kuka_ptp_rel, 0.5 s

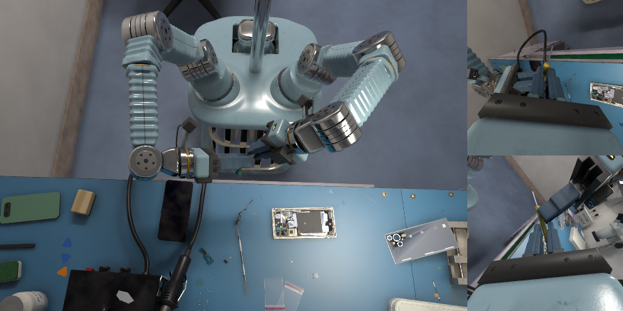R joints -12 18 -10 83 58 90 21, 487 -50 152, -15 96 -25, 49 29 83, 13. L joints -6 26 39 62 -2 89 18, 467 -22 164, -7 -58 -81, 37 74 -56, 10. Torso joints 245. Camera 754 -78 930, -34 0 -94, -3 100 1

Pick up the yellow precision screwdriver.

R: PTP_REL {A1 -0.02, A2 -0.08, A3 0.01, A4 0.18, A5 -0.01, A6 -0.08, A7 -0.07}
R: GRIP(0.2)
L: PTP_REL {A1 -0.14, A2 0.31, A3 -0.02, A4 -0.54, A5 -0.06, A6 0.51, A7 -0.01}
L: GRIP(28.2)
